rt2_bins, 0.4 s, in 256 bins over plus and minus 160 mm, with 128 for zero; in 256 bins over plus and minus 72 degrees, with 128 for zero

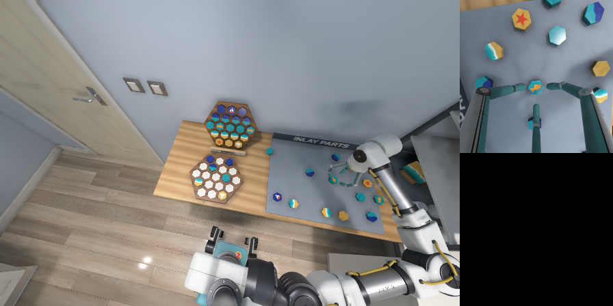R 562 -425 64, 0 0 -100, -84 55 0, 52, tips 0 -32 199, 28 16 199, -28 16 200. Base. Camera 130 7 880, 46 13 -88, 26 -97 -1

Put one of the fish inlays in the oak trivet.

0 129 128 104 128 127 128 181 128 129 128 128 128 128 129 127 128 128 128 128
